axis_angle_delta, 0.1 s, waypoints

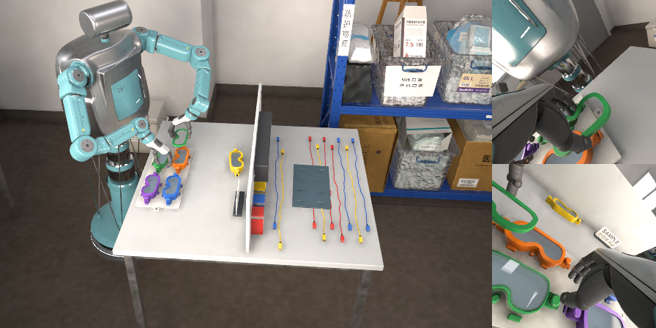R 360 -105 62, -7 -1 -100, 98 16 -7, 30, tips 15 24 125, 21 69 125, 4 70 125. L 341 95 92, 0 0 -100, 92 39 0, 54, tips 15 -10 125, 21 -79 125, 4 -79 125. Base. Camera 1545 -1636 1483, -35 72 -60, 90 44 1

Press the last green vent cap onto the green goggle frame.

right position: -0.3 -3.8 1.1; rotation: 0.12 -0.24 0.96 4.8; gripper: 3.0; thumb: 0.0 0.0 0.0; index: 0.0 0.0 0.0; middle: 0.0 0.0 0.0
left position: -1.2 -4.4 -0.5; rotation: -0.67 -0.28 0.69 0.6; gripper: 3.9; thumb: 0.0 -1.2 -0.1; index: 0.1 0.6 0.0; middle: -0.1 0.4 -0.1
base: 0.1 -0.1 0.0
